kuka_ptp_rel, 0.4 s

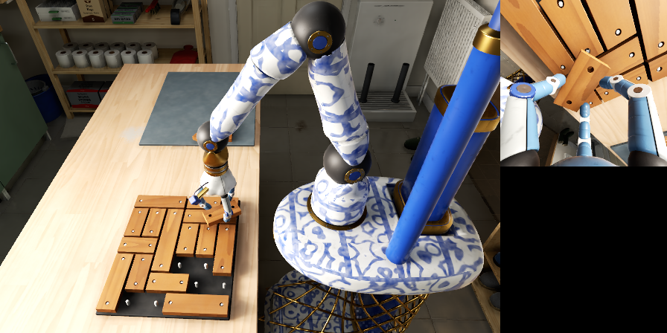R joints -10 13 -11 134 3 34 59, 376 -5 66, 0 -1 -100, 45 -89 1, 56, tips 0 -39 147, 29 19 146, -28 19 146. Torso joints 566. Base. Camera 273 640 822, 2 -73 -68, -100 -2 -1

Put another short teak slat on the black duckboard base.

PTP_REL {A1 -14.94, A2 1.96, A3 1.77, A4 -3.18, A5 -0.36, A6 0.88, A7 30.53}
GRIP(40.8)
